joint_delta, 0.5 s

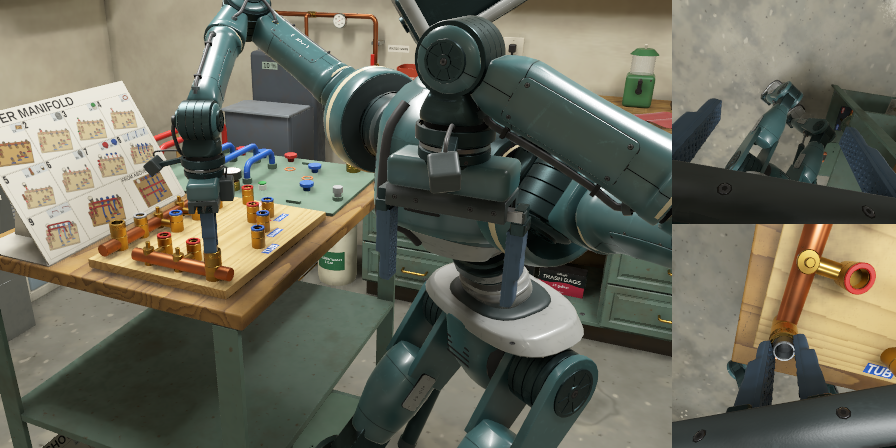R joints -37 134 33 127 112 -61 79, 355 -228 950, 0 1 -100, -37 -93 -1, 19. L joints 128 78 -87 129 -57 115 -86, 270 309 1111, 0 1 -100, 58 -82 0, 110. Torso joints 355. Base. Camera 613 760 1399, -41 -83 -39, -89 45 0

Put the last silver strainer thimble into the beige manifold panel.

R498501499500497503502515 B500500500
